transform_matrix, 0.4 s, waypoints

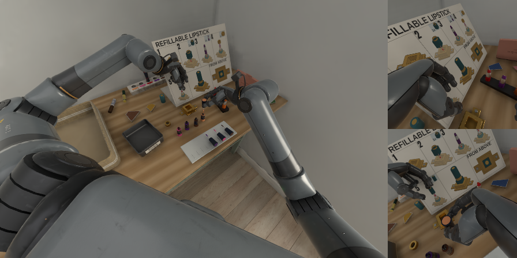R 522 130 113, -34 73 -59, 94 25 -22, 7, tips 16 30 123, 25 62 125, 6 45 64, -14 43 56. L 578 259 135, 14 -41 -90, -96 -28 -2, 33, tips 17 -22 123, 26 -72 124, 6 -71 124, -13 -40 66. Base. Head 22 54. Camera 119 27 491, 55 22 -81, 37 -93 0
right matrix: 0.009 0.942 -0.336 0.522 0.632 0.255 0.732 0.130 0.775 -0.219 -0.593 0.113; gripper: 0.007; thumb: 0.016 0.030 0.123; index: 0.025 0.062 0.125; middle: 0.006 0.045 0.064; ring: -0.014 0.043 0.056
left matrix: 0.240 -0.960 0.143 0.578 -0.867 -0.279 -0.413 0.259 0.437 -0.025 -0.899 0.135; gripper: 0.033; thumb: 0.017 -0.022 0.123; index: 0.026 -0.072 0.124; middle: 0.006 -0.071 0.124; ring: -0.013 -0.040 0.066
base: 0.000 0.000 0.000
head: 0.377 0.943

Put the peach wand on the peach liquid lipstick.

right matrix: 0.006 0.942 -0.336 0.522 0.632 0.257 0.731 0.131 0.775 -0.217 -0.594 0.108; gripper: 0.000; thumb: 0.018 0.036 0.122; index: 0.024 0.057 0.123; ring: -0.014 0.043 0.057
left matrix: 0.243 -0.959 0.144 0.578 -0.864 -0.282 -0.416 0.260 0.440 -0.023 -0.898 0.135; index: 0.026 -0.071 0.124
head: 0.378 0.943
